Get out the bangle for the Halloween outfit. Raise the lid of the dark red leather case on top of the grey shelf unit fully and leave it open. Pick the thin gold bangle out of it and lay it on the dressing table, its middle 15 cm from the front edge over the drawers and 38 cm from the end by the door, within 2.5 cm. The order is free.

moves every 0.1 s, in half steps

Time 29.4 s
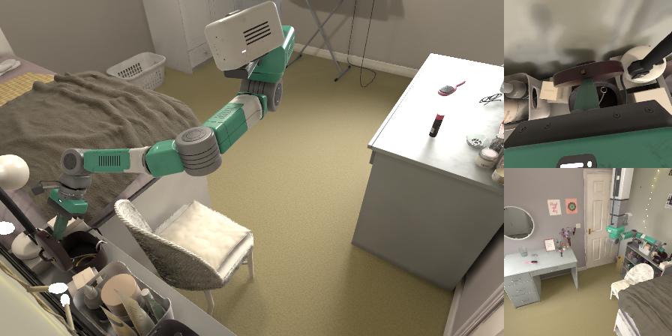C542 R350687388460575446419500559000e459630410

R482498473e484496509
R485500480
R489502485501500498500
R492500490
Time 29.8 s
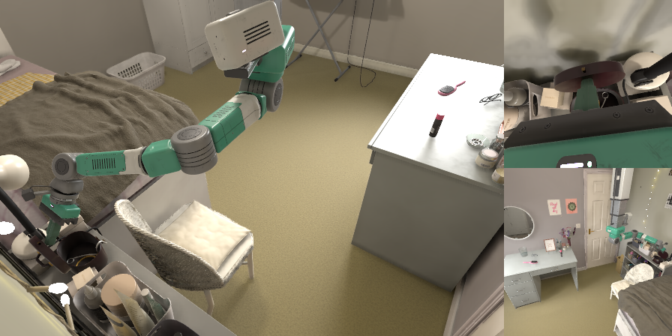C542 R347687384461576447419500559000e456630412

R499502502
R511504515500502500516
R527508535503500499500
R538516551505500496500
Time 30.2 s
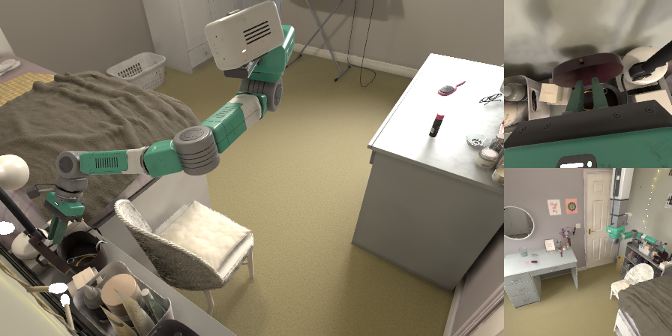C542 R350688388461576448420500560016e458630411

R546528563509500494500
R548538565511500491500
R540536554513500492500e512504494
R527528538510500492500
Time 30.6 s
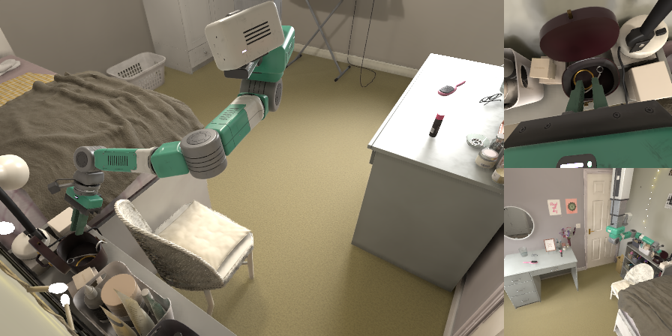C542 R359694399465581454420499560016e462631408

R515514520506500495500
hold
hold
hold
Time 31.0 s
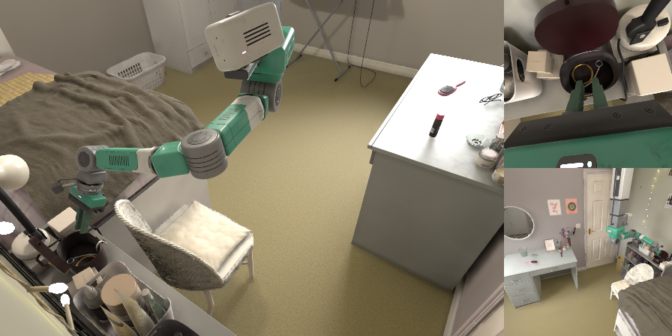C542 R360695401467583455420500560016e463631408

R493508495503496499497
R490516490504490498500
R481526485508484496500
R478534480509480494500
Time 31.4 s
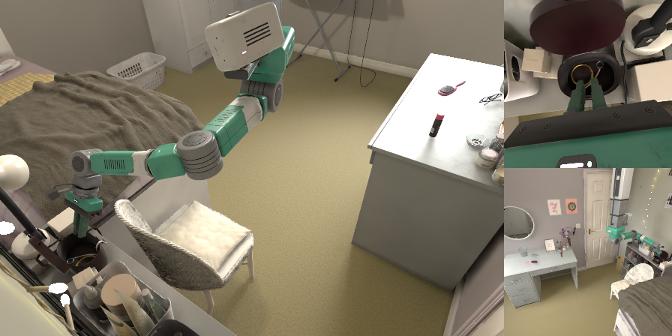C542 R358699399472585456415499553013e459633410

R471542475509476494500
R469550474512474494500
R474556477508480496500
R482558480505486496500
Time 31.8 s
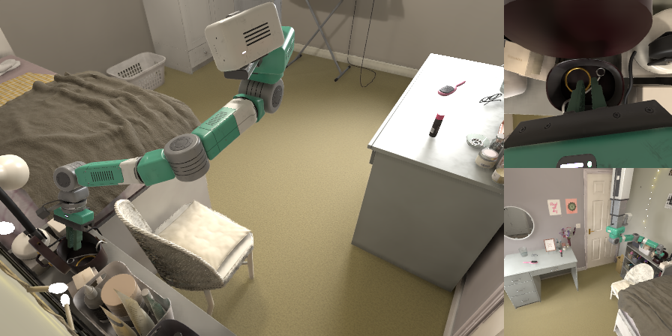C542 R352709394482589458408500540013e449640416

R492550487
R495536489
R499520494
hold
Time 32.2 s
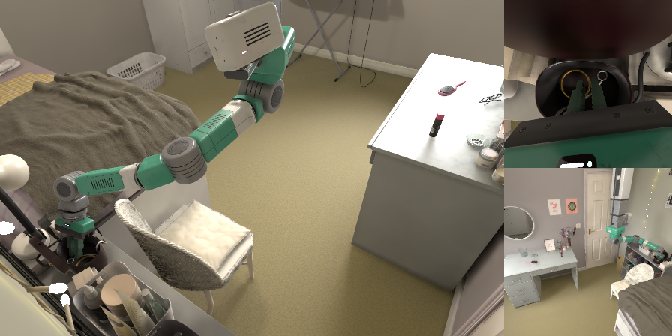C542 R351715392483589458408500538013e446645419

hold
hold
R498514496503500499500e494500505
R496526492
R497532491503500499500
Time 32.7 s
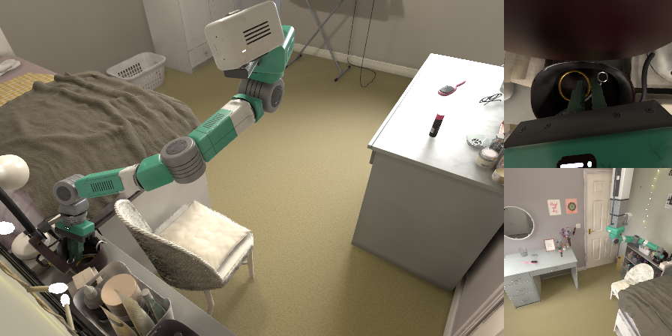C542 R351719391483590459408500538013e445645420

R499530494503500499500
R499522497
R498516499
hold
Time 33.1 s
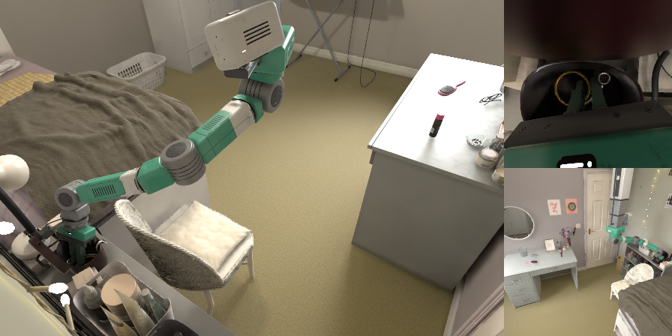C542 R351722391483590460408500538013e444648421

R500504500
R500504500500500500487
hold
hold
hold
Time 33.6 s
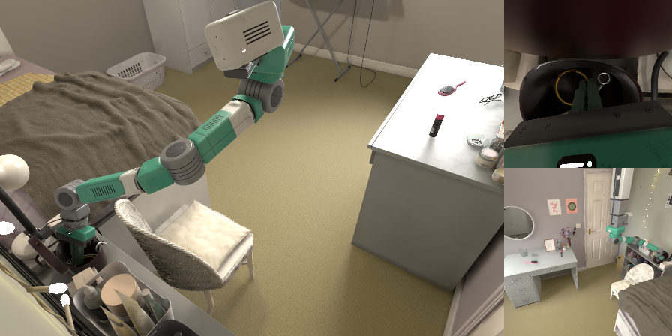C542 R350722391483590460408500538003e444648421

hold
hold
R502490501
R502472501
R502442501496500502500
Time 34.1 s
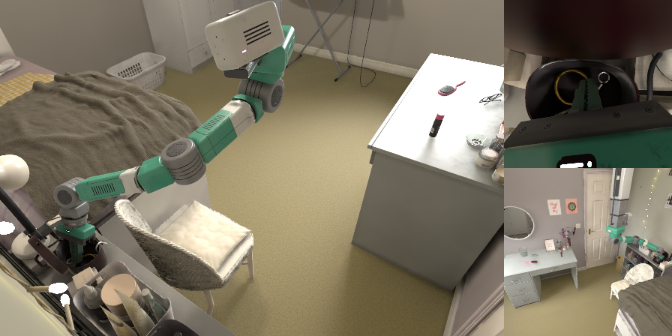C542 R351719391483590460408500538003e445647420

R500420500493500503500
R504398501491500503500e521438480
R511390502489502505500e527432475
R536398511488508506500e556434461
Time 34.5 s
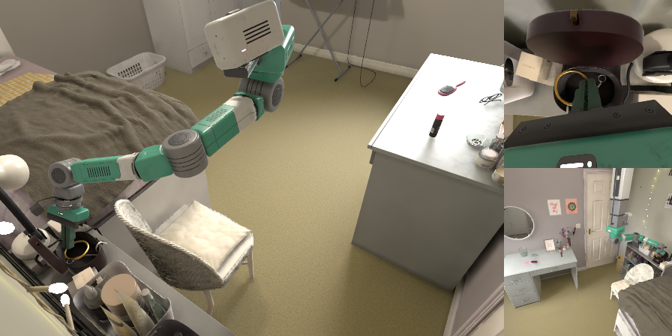C542 R352699392480587454408499540003e448637416

R566416517488514506500e586440450
R592440522489518505500
R603456527489520505500
R608466531492522504500
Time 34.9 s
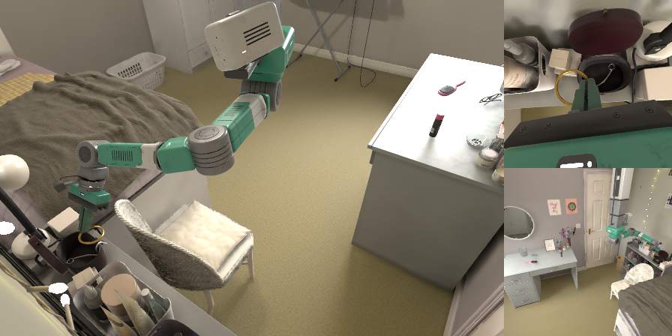C542 R370687396470581450414499551003e468626406

R610468530492524504500
R610468530492524504500e625468477
R608468531491522506500e623464487
R599470529492520504500
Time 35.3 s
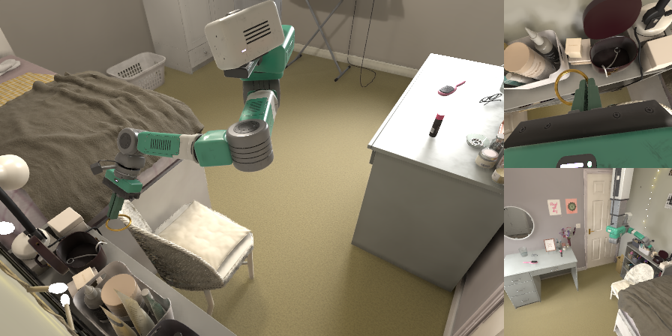C542 R391681402459577451423499564003e492620401

R591474526492520504500
R568480520495516504500
R547486513496510502500
R524492507499506502500
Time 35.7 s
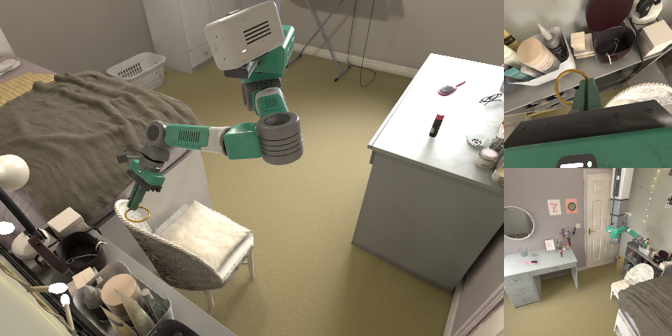C542 R403677406453574453429500570003e509616402

R509498501500502500500
hold
hold
hold
B499500501
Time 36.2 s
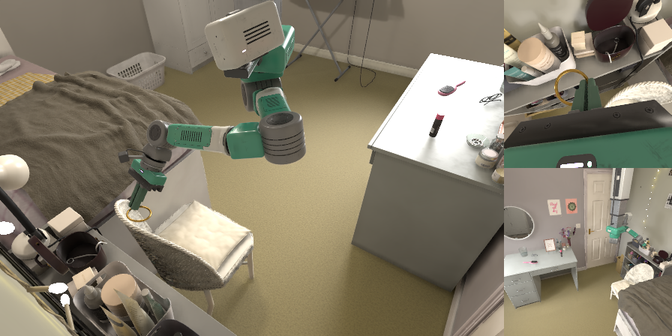C542 R404677406452574453430500571003e511616402

B497501505
B495502511
R502500501 B493502517
B490503523
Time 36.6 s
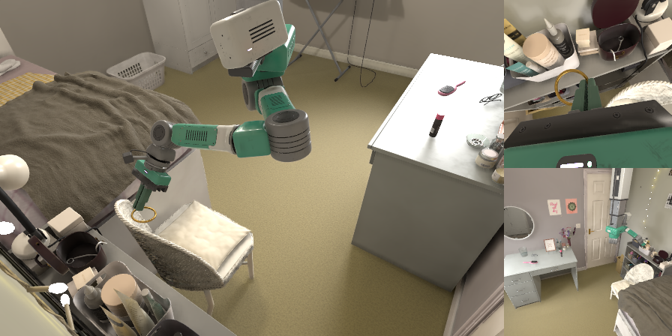C542 R408677404454574451427500568003e514616404

B487505528
B484507534
B482508539
B479510545
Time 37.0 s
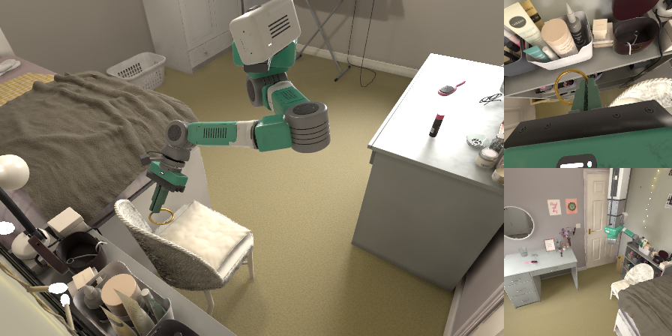C542 R422677401459574447420500560003e527616411

B476512550
B472515555
B470518559
B467522564
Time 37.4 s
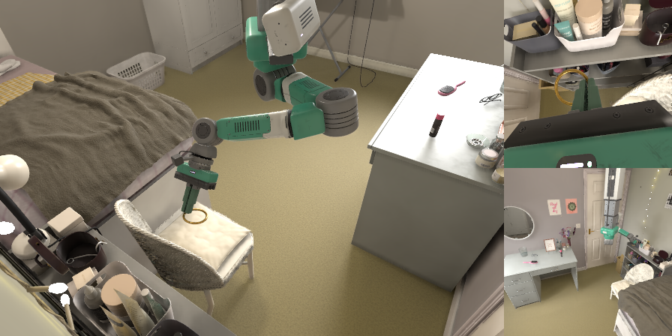C542 R447677400469574441411500546003e547616426

B465525568
B464529571
B462534575
B461538577
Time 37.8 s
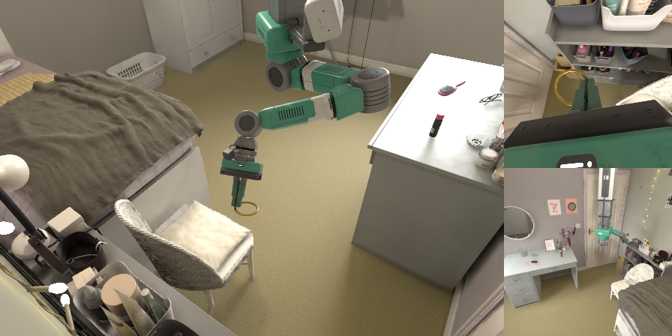C542 R484677405482574436404500527003e575616451

B462542580
B462547583
B464551584
B466555585
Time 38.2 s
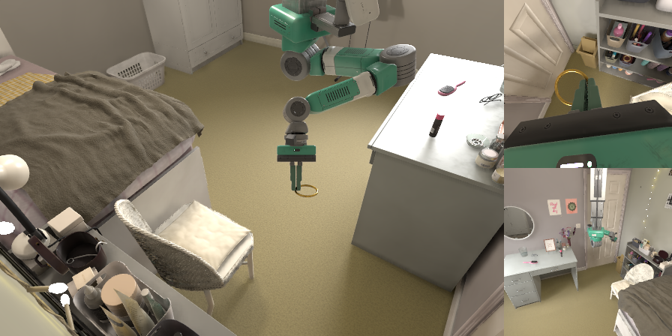C542 R529677419498574433400500503003e605616485

B468559588
B471562589
B476564588
B481565587
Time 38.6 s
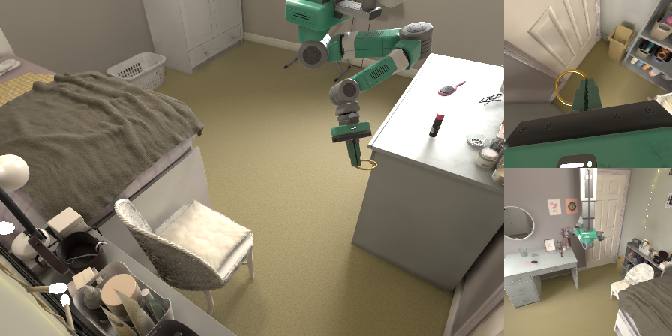C542 R579677444515574435403500477003e634616528

B485565587
B489565587
B493564586
B497562584
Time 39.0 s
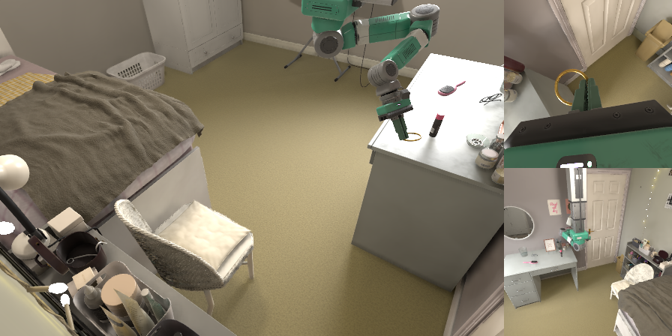C542 R627677476532574441412500453003e658616572

B502558581
B505555579
B507552577
B510548575
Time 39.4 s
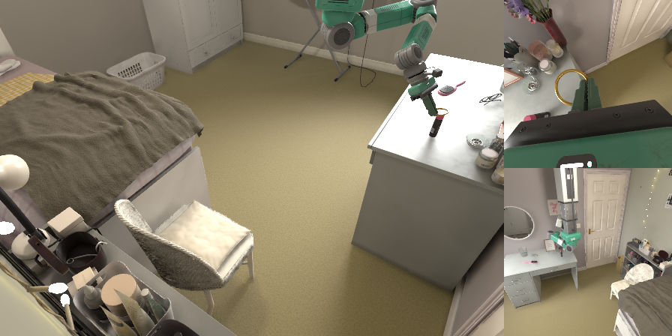C542 R665677511544574450425500434003e673616612

B512543570
B513539566
B513534562
B513530557
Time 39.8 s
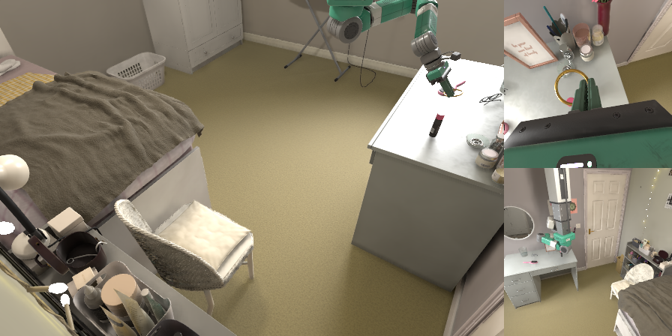C542 R693677541553574459439500420003e681616644

B513526553
B513523549
B511519544
B510516539
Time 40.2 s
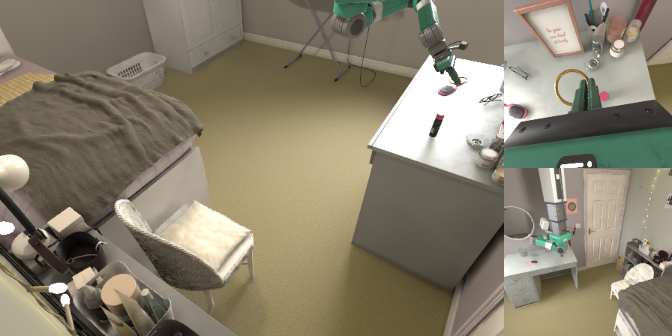C542 R708677561558574466450500413003e684616665

B509512533
B508510527
B506508521
B504506515
